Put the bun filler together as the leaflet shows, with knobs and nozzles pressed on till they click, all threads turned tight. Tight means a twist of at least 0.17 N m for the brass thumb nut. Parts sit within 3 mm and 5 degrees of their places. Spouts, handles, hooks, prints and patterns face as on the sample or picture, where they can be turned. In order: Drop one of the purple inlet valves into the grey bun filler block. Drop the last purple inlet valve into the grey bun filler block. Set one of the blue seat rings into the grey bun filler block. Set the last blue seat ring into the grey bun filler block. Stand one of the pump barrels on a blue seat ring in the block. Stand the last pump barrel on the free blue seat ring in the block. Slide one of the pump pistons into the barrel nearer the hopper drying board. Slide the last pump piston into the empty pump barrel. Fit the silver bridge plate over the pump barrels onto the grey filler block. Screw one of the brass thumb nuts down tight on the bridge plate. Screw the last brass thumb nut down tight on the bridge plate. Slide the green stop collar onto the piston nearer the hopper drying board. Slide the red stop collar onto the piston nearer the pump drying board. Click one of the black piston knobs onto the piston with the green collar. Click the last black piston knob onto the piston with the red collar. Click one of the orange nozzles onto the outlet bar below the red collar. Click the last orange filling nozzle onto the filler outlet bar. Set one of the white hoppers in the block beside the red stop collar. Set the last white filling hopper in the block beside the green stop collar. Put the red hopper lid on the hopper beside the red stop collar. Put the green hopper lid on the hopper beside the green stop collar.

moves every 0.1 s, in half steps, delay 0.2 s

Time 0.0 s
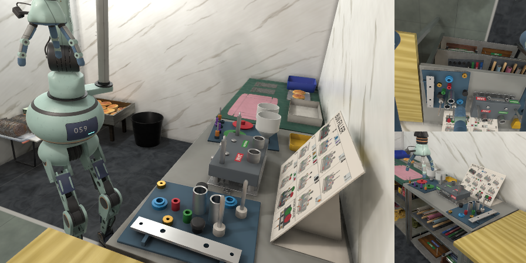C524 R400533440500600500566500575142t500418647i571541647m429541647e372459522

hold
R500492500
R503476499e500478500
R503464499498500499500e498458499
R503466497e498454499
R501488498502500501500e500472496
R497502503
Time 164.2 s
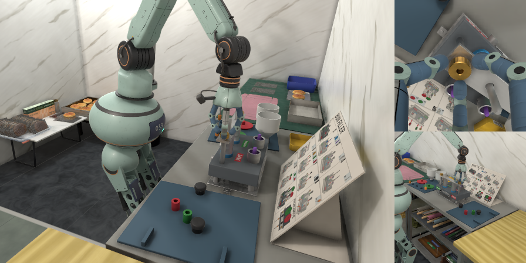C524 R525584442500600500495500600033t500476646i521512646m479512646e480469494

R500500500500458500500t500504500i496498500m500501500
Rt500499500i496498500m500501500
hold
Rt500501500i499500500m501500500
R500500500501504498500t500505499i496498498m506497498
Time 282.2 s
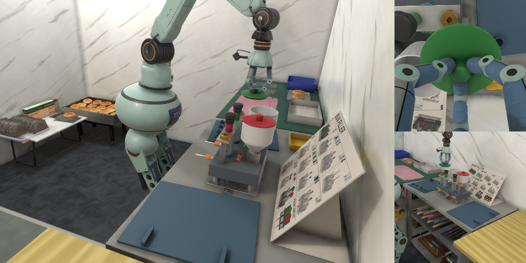C524 R559561494499600500577500564017t500484646i515509646m486508646e498466544

R518500423
R512506445
R506506472
R501502492
hold
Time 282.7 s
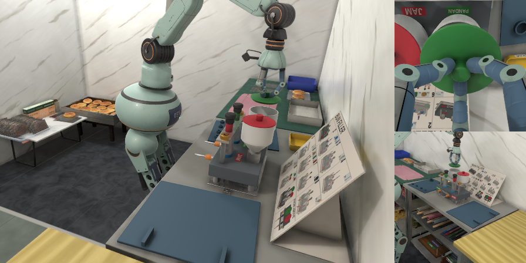C524 R563560476499600501576500564017t500484646i515509646m486508646e503475534

hold
R499520502498500499500
R499540502
R499542502499500497500
R498534499
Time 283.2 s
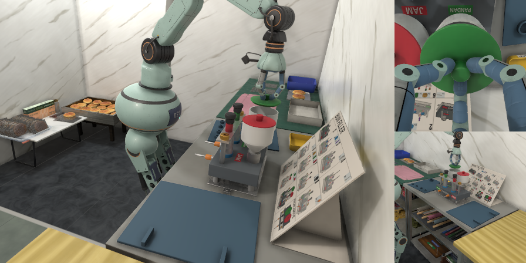C524 R563565476499600500577501564017t500484646i515509646m486508646e504475534

R498526499
R500520500
R500510500
hold
hold
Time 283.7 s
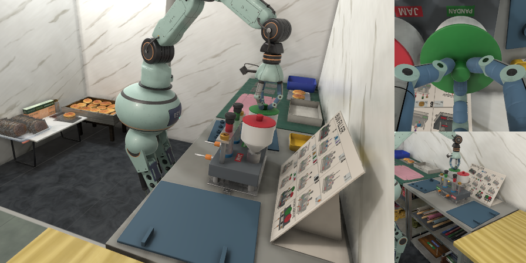C524 R563571476500600499577500564017t500484646i514509646m486508646e505476533

Rt500505498i493496496m508496496
R500498500t500501500i499500500m501500500
R500496500t500498500i502501500m498501500
R500490500t500496500i503502500m496502500
R500478500t500491500i507504500m493504500
R496466500t500497500i502501500m498501500
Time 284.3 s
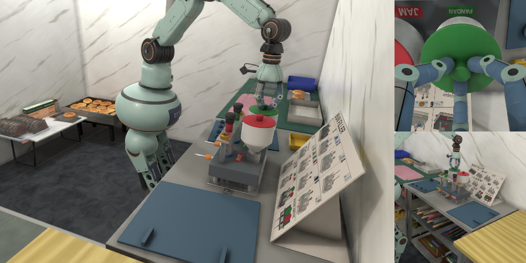C524 R563570476500600499577500564022t500482646i517510646m483510646e504476533

R477450500t500488500i511506500m490506500
R451436499t500486500i513507500m487507500
R428432499t500486500
R415438498
R409438498501500503500
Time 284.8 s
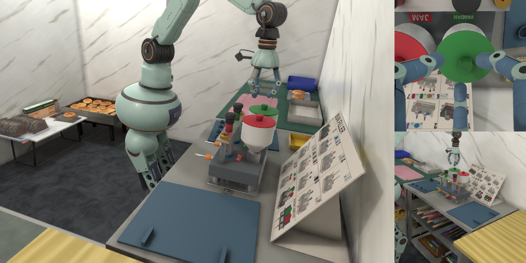C524 R553556476501600499577500564053t500465646i530517646m470517646e496468537

R407440497
R409442498
R413446498
R430456498
R451470499
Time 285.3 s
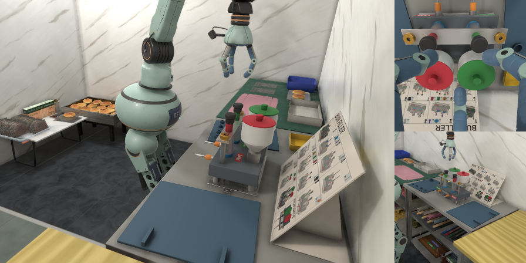C524 R528540476500600499577500564060t500462646i533519646m467519646e481458546

R477484500
hold
R500500500
hold
hold
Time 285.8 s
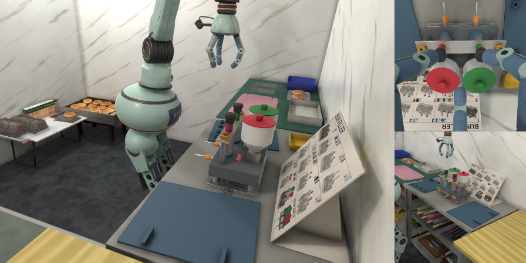C524 R522536476500600500577500564060t500462646i533519646m467519646e477456549

hold
hold
hold
hold
hold
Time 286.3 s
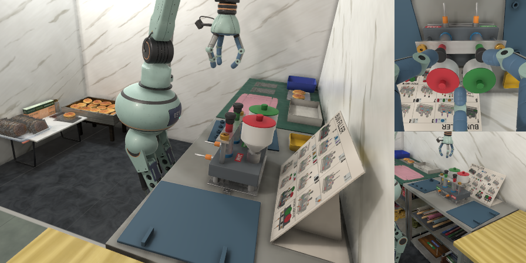C524 R522536476500600500577501564060t500462646i533519646m467519646e477456548

hold
hold
hold
hold
hold
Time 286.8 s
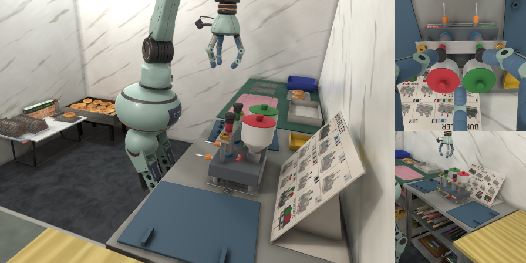C524 R522536476500600500577501564060t500462646i533519646m467519646e477456548

done
